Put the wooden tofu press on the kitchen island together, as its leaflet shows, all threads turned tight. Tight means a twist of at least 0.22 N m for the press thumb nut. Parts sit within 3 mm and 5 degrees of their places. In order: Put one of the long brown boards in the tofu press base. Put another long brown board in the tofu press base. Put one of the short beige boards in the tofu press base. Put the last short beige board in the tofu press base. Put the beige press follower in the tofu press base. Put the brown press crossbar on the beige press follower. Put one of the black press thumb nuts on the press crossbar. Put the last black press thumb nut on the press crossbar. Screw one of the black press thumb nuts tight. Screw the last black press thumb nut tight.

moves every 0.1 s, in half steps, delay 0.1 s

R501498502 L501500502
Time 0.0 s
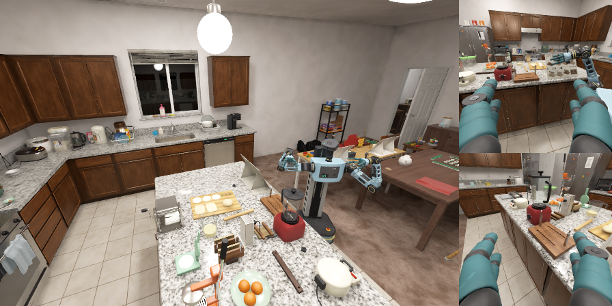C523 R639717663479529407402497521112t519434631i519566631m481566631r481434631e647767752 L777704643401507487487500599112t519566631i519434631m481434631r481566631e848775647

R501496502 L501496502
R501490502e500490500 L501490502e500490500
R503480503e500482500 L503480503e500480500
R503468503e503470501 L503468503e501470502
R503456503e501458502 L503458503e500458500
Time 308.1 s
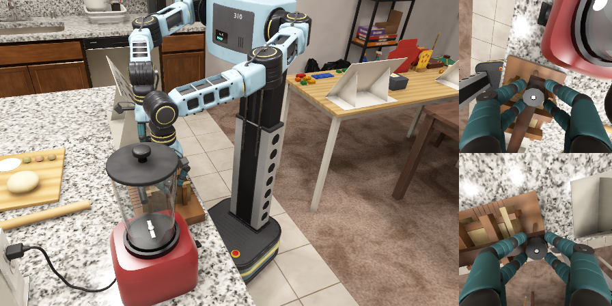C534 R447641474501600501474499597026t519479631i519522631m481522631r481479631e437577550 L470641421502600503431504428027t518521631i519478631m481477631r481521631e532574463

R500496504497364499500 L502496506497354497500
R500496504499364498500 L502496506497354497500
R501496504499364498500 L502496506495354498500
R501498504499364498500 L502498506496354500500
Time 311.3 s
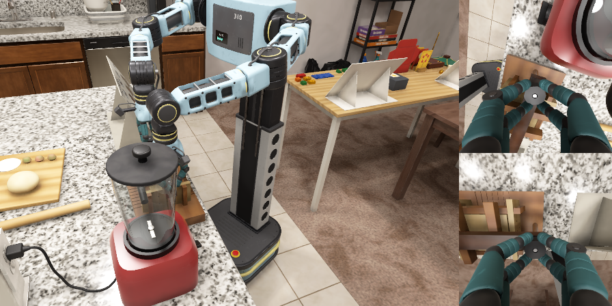C534 R447641475500600501465499594005t519489629i519511630m481512630r481487631e437577550 L470641422500600501421501439011t519513630i519486631m481489630r481510630e535573461

hold
R500498500498504501500 Lt499496499
hold
L502498499498500501500m500507497
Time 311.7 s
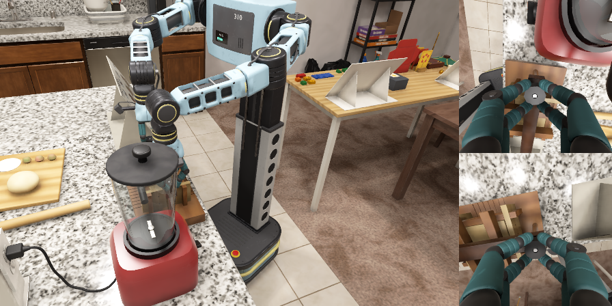C534 R447641475500600501476499597005t519489629i519511630m481512630r481487631e437578550 L470641422501600501414501449011t519513630i519486631m481489630r481510630e535573461

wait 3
Lt500497499i500510497m500505498r500495499
Rt499501500i500496498m500495498r500505498 Lt500499499i500504498m500502499r500498499
Rt499495501i500503500m500502500r500498500 Lt500501500i500499500m500499500r500501500
Rt500490502i500509501m500509501r500492501 L502498499t500503500i500497500m500497500r500503500
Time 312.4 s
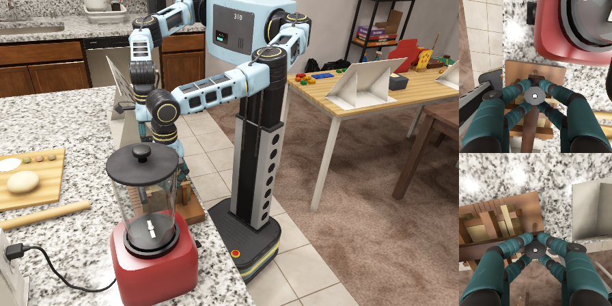C534 R447641475500600500476500597006t519489629i519511630m481512630r481487631e437578550 L470641422500600500414500449011t519513630i519486631m481488630r481510630e535573461

Rt500490502i500510501m500509501r500491501 Lt500505500i500496500m500496500r500505500
Rt500492501i500510501m500510501r500491501 Lt500507500i500494499m500492500r500510500
Rt500497500m500507500r500495500 Li500495500m500492501
Ri500502500m500504500r500499500 Li500497500m500492501r500506501
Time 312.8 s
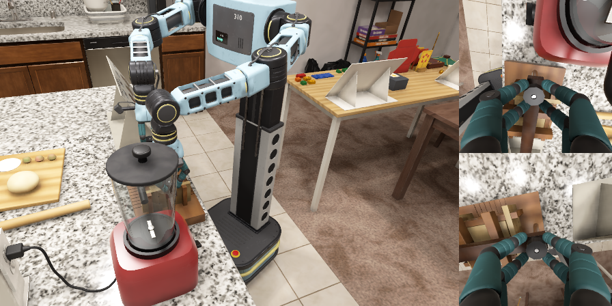C534 R447641474500600500476500597025t519479632i519520631m481520631r481480631e437577550 L470641421500600500414500449020t519518630i519481631m481483630r481515630e535573461

R502498506500496500500m500499500 L502498506500496500500t500502501m500496501r500503501
R502498506500462500500 L502496506500460500500m500499500
R500498504500416500500 L502498506500414500500m500501500
R500498504499378498500 L501498504500376500500
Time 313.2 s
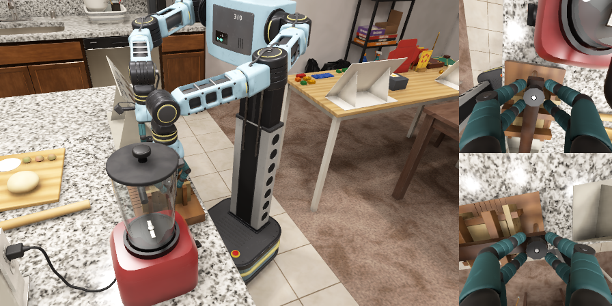C534 R447641474500600501471499596028t519478631i519522631m481522631r481478631e437577550 L471641421500600500417500444027t519522631i519479631m481477631r481521631e535573461

R500498504499358498500 L501498504500358500500
R500498504499352498500 L501498504499352498500m500501500
R500498504500350500500 L502498506499350498500
R501498504499350498500 L502498506499350498500e489494504
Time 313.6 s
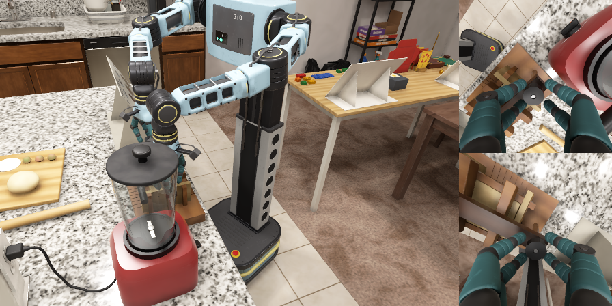C534 R447641474500600501414500551028t519478631i519522631m481521631r481479631e437577550 L471641421500600500477500403027t519522631i519479631m481478631r481521631e535573461

R501498504499350498500 L501498504500350500500
R500498504499350498500 L501496504500350500500
R500498504499352498500 L501496504500350500500
R500498504499352498500 L501498504499350498500
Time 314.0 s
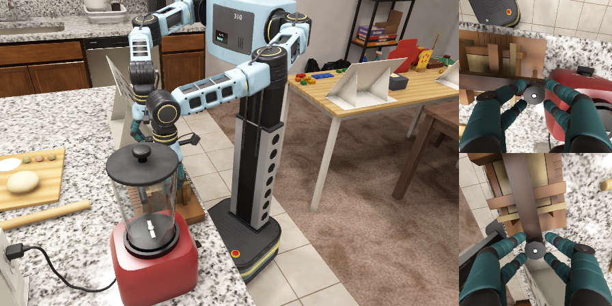C534 R447641474500600501405501468028t519478631i519522631m481521631r481479631e437576550 L471641421500600501558500419027t519522631i519479631m481478631r481521631e535572461

R500498504499354498500t500504500i500496500m500496500r500504500 L501498504499352498500t500496500i500504500m500504500r500496500
R500498504499388498500t500505500i500495500m500495500r500506500 L501498504500388500500t500494500i500505500m500505500r500495500
R500498504500434500500t500505500i500495500m500495500 L501498504500434500500t500494500i500505500m500505500r500495500
Rt500505500i500495500m500495500r500506500 Lt500494500i500505500m500505500r500495500
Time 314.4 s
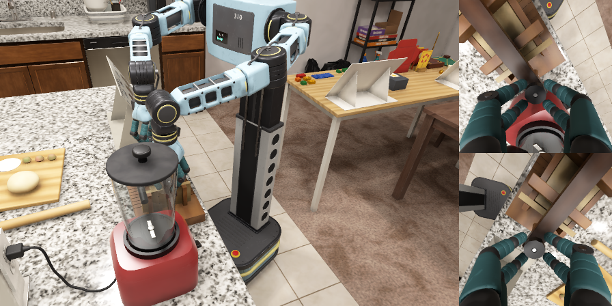C534 R447641474500600501462501408021t519482631i519519631m481518631r481482631e437575550 L471641421500600501600500492020t519518631i519482631m481482631r481518631e535572461

Rt500505500i500495500m500495500 Lt500499500i500501500m500505500r500495500
Rt500502499i500496499m500497499r500504499 L501498504t500496498i500505498m500504498r500496498
Rt500504498i500493497m500493497r500508496 L501498504t500493497i500510496m500508497r500492497
Rt500505497i500493496m500492496r500509495 Lr500493497
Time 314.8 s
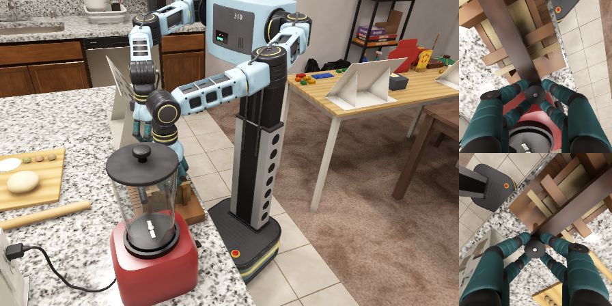C534 R447641474500600501468501405013t519485631i519514631m481514631r481486631e437575549 L471641421500600501600500498017t519516631i519483631m481487630r481513630e535573461

R501500502498504501500t500507498i500492497m500491497r500510496 L501498504498504501500t500492498i500510497m500506498r500494498
R501498502498538501500i500494498r500508497 L501496504498538501500t500494498i500507498m500501500r500499500
R501498502498584501500 L501496504500582500500m500499500
R501498502500620500500 L501498504500620500500i500508497m500499500r500499499
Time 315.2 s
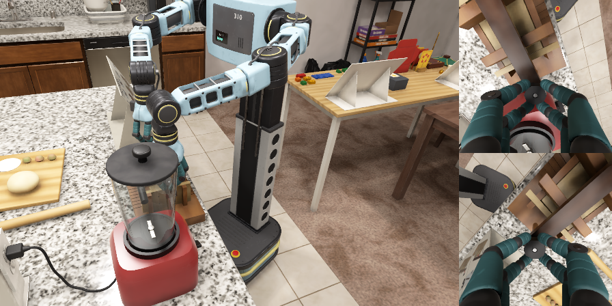C534 R447641474500600501458501409009t519486631i519511629m481512630r481488630e437575550 L471641421500600500599500488013t519514631i519485631m481491629r481509629e535572461

R501498502500638500500 L501498504500638500500t500495498i500509497m500501499r500497498
R501498504500646500500 L501498504501644502500t500494498i500510496m500503499r500496498
R501498504501648502500 L501496504500646500500
R501498504501648502500 L501496504500646500500r500497499
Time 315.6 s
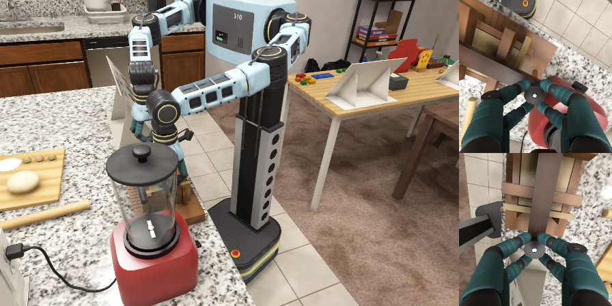C534 R447641474500600501407501463007t519487631i519510629m481512630r481488630e437576550 L471641421500600501563500422013t519513631i519485631m481490629r481509629e535573461

R501498502501648502500 L503496503500648500500i500510496
R501498502499648503500 L503498503500646500500
R501498502499648503500 L505498502500646500500
R503498501499648503500 L505498502501646502500
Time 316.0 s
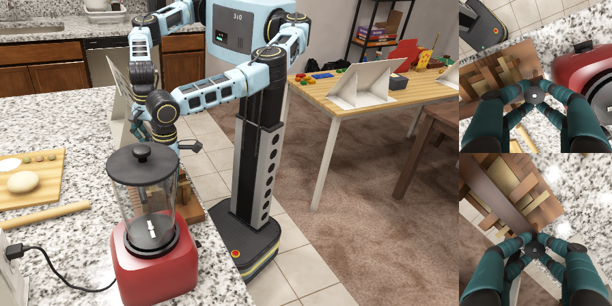C534 R447641475500600501406500535007t519487631i519510629m481513631r481488630e437576550 L470641421500600501494501400012t519513631i519485631m481490629r481508629e535573461

R503498501501644502500 L504498500501644502500
R503498501500610500500 L504496500500610500500
R501498502500566500500 L506496500500564500500
hold
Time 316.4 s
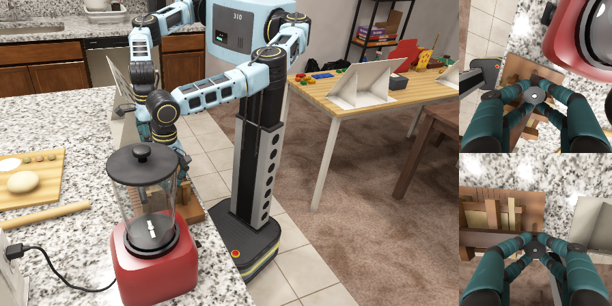C534 R447641475500600501459499591007t519488630i519511629m481513631r481488630e437576550 L470641422500600501425501434012t519513631i519485630m481490629r481508629e535573461

hold
L506498498
hold
hold
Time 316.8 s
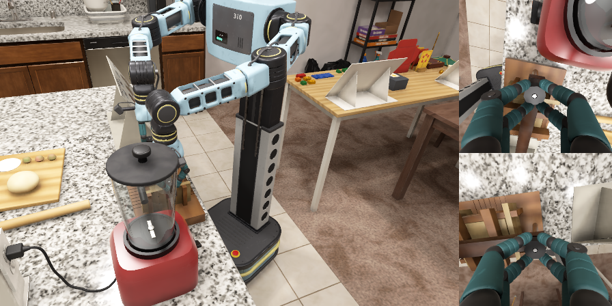C534 R447641475500600501470500596006t519488630i519511629m481513631r481488630e437576550 L470641422500600501418501443012t519513631i519485630m481490629r481509629e535573461

hold
Rt499503498m500493497 Lt500497499i500506498m500502499r500498499
Rt499499499i500501500m500498498r500502499 Lt500499500i500501500m500501500r500499500
Rt499494500i500508501m500505500r500494500 Lt500502500i500498500m500498500r500502500
Rt500492501i500511502m500508501r500490501 Lt500504500i500496500m500496500r500504500
Rt500492501i500511502m500508501r500490501 Lt500507500i500494500m500492501r500509501
Ri500506501r500491501 Lt500507500i500493500m500490501r500511501
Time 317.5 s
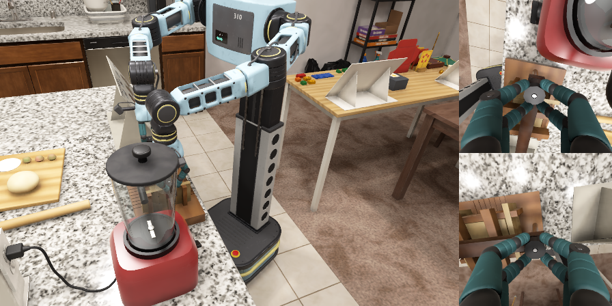C534 R447641475500600501471500596017t519483630i519516630m481517631r481484630e437576550 L470641422500600501418501443016t519515631i519483631m481489629r481510629e535573461

Rt500498500m500502500r500497500 Lt500504500i500494500m500489501r500509501
R503498503 L505498502i500499500m500490501r500505501
R503498503500482500500r500501500 L503498503498482501500m500492501
R501498504500440500500 L502498506498438501500m500499501r500501501
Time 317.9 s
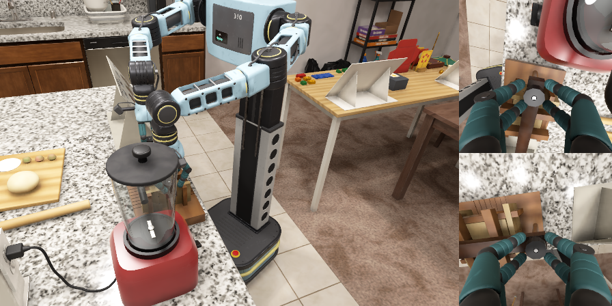C534 R447641474500600501470499595027t519478631i519522631m481522631r481477631e437576550 L471641421500600501418501442028t519521631i519477631m481477631r481520630e535573461

R500498504500396500500 L502498506499394498500m500502500
R500498504499368498500 L502498506499366498500
R500500504499358498500 L501498504500354500500
R500500504499356498500 L501498504500350500500m500502500
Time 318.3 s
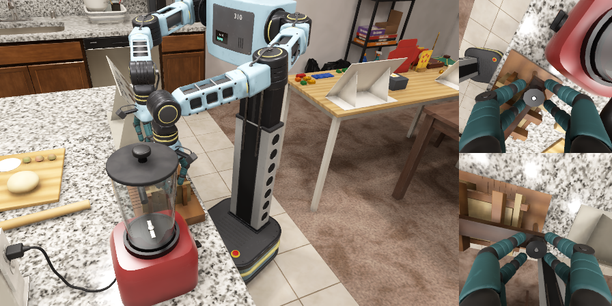C534 R447641474500600501431499572027t519478631i519522631m481521631r481478631e437576550 L471641421500600501453501412027t519521631i519478631m481477631r481521631e535573461

R500500504499354498500 L501498504500350500500m500501500
R500498504499354498500 L502498506499350498500
R501498504499354498500 L502496506499350498500
R500498504497354499500 L502496506499350498500
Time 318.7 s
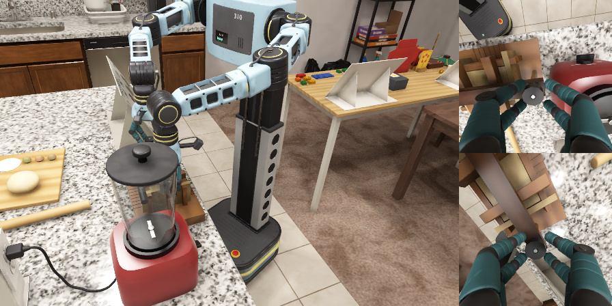C534 R447641474500600501400500497027t519478631i519522631m481521631r481478631e437575549 L471641421500600500536500407027t519521631i519478631m481478631r481521631e536573461

R500498504497354499500 L501496504500350500500
R500498504499354498500 L501498504500350500500e491496504
R501498504500370500500t500504500i500494500m500495500r500505500 L501498504500366500500t500496500i500509500m500505500r500495500
R501498504500414500500 L501498504500410500500
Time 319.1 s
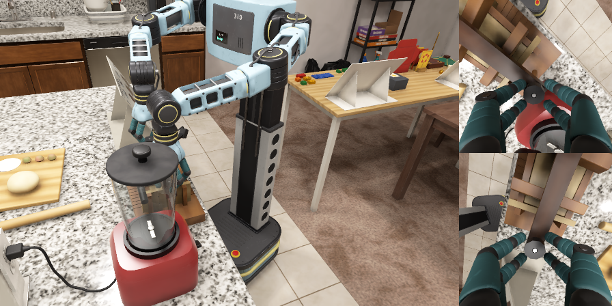C534 R447641474500600500435500424027t519478631i519522631m481521631r481478631e436575550 L471641421500600501594500466027t519521631i519478631m481478631r481521631e536573461

R500498504500456500500t500504500m500495500 Lt500496500i500504500r500495500
R500498504t500504500i500494500m500495500r500505500 Lt499496500i500498500m500505500r500495500
Rt500504500m500495500r500505500 Lt499496500m500504500r500496500
Rt500504500 Lt499500500i500502500m500501500r500499500
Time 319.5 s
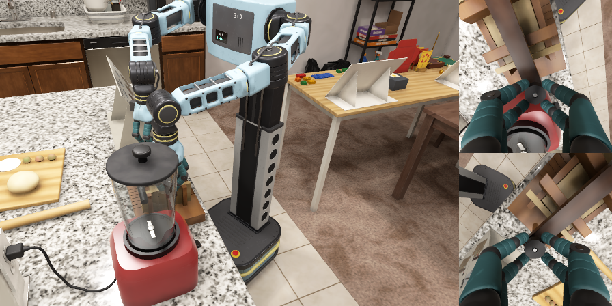C534 R447641474500600501468501405017t519483631i519516631m481516631r481483631e437575550 L471641421500600501600500505018t519517631i519483631m481483631r481516631e535572461

Ri500495499m500496499r500504499 Lt500498499i500508498m500504498r500496498
Rt500505498i500491496m500492497r500508497 Lm500502499
R501500504500518500500t500504498 L501498504500518500500t500496499m500503499r500496499
R501500504500560500500t500503499i500495498m500494498r500505498 L501498504500560500500
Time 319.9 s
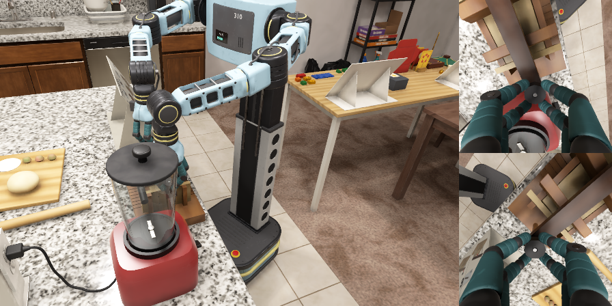C534 R447641474500600501468501405010t519486631i519512631m481513631r481486631e437575549 L471641421500600501600500505016t519516631i519484631m481487630r481512630e535573461

R501498504500604500500m500495498 L503498503500604500500i500505499
R501498504500632500500t500503499r500505498e504510499 L503498503498632501500t500497499
R501498504501642502500t500504498i500495497m500493497r500506497 L503498503498642501500i500507498m500502499r500498499
R501498504501644502500i500494497m500492497r500507497 L503498503500644500500t500497499i500509497m500503499r500498499
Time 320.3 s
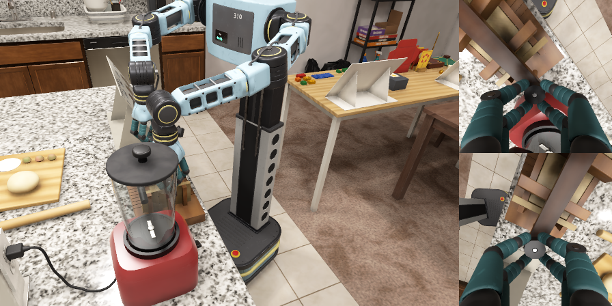C534 R447641474500600501429501430009t519486631i519511631m481512631r481487631e437575550 L471641421500600501592500460015t519514631i519483631m481488630r481510630e535573461

R501498504501646502500t500505498i500493497r500508497 L503498503500646500500t500497499i500510497m500504499r500497499
R501498504499646503500 L503498503500646500500t500496499i500511496m500505498r500496498
R501498502499648503500 L505498502500646500500i500512496m500506498r500495498
R503498501499648503500 L505498502500646500500m500505498
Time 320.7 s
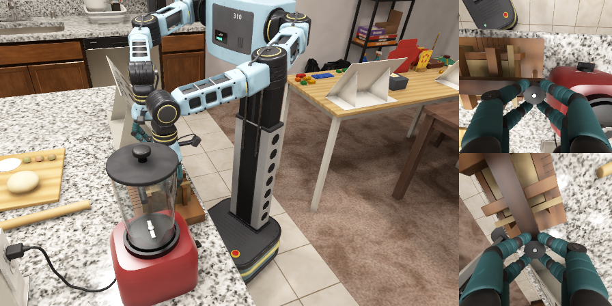C534 R447641475500600501400500505008t519486630i519511630m481512631r481487630e437576550 L471641421500600501532500405014t519513630i519483631m481489630r481510630e535573461

R503498501501646502500 L507498502500646500500i500512496
R503498501501646502500 L507498502501648502500
R503498501501630502500 L506498500501630502500
R501498502500586500500 L506498500500586500500
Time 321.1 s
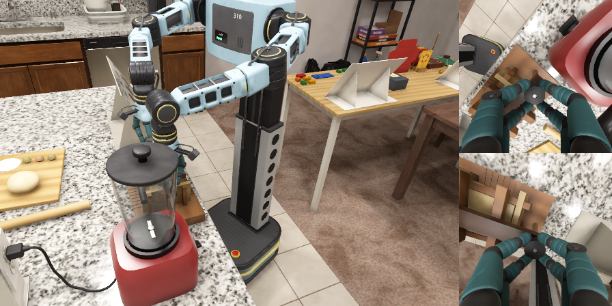C534 R447641475500600501437500577008t519487630i519511630m481512631r481487630e437577550 L470641421500600501451501413012t519513630i519484631m481489629r481510629e535573461

R501498502500544500500
hold
L507498497500504500500i500510496
hold
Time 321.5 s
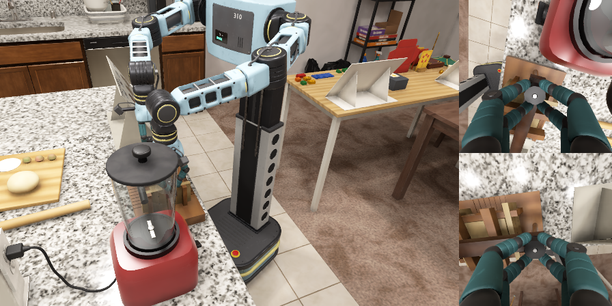C534 R447641475501600501470500595008t519487630i519511630m481512631r481488630e437577550 L470641422501600501422501437012t519513630i519485631m481489629r481510630e535573461

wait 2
Rt500503499i500495498r500506498 Lt500498499i500509497
Rt500501500i500498499m500497499r500503499 Lt500499499i500504498m500502499r500498499
Rt500499500i500501500m500501500r500499500 Lt500501500i500499500m500499500r500501500
Rt500497500i500503500m500503500r500497500 Lt500503500i500497500m500497500r500503500
Rt500495500i500505500m500505500r500495500 Lt500505500i500495500m500495500r500505500
Rt500493500i500509500m500508500r500493500 Lt500507501i500494500m500491501r500510501
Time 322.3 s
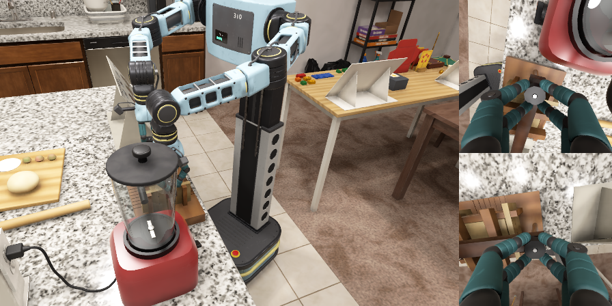C534 R447641475501600501470499595012t519484630i519513630m481514631r481485630e437577550 L471641422500600501422501438016t519515630i519483631m481488630r481512630e535573461

Rt500495500m500507500r500492500 Li500496500m500490501r500511501
R503498501r500495500 Lm500491502
R501498504500496500500m500502500r500498500 L501498504498496501500m500493501r500503501
R501498504500462500500t500500501 L500498506498466501500t500501500m500497501
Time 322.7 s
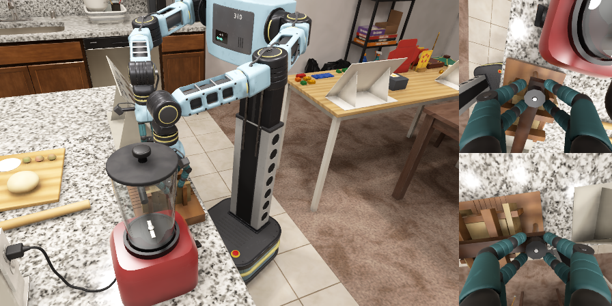C534 R447641474500600501470499595025t519479630i519520630m481521631r481478631e437577550 L471641420500600501422501437026t519521631i519478631m481479631r481522631e535573461

R500498504498416501500i500501501 L500498506500424500500m500501500r500499500
R500498504497380499500 L502498506500392500500
R500498504499362498500 L501498504500374500500
R501498504499356498500 L501498504499370498500m500502500
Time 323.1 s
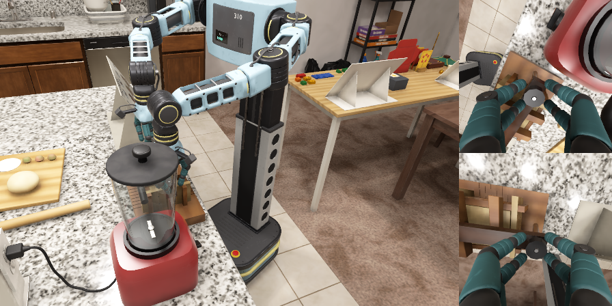C534 R447641474500600501438499578027t519479631i519522631m481521631r481478631e437576550 L471641421500600501447500415027t519522631i519478631m481477631r481522631e536573461

R501498504499354498500 L501498504499368498500
R501498504499352498500 L501498504499368498500m500501500
R500498504499352498500 L502498506500368500500
R500500504499352498500 L502496506500368500500
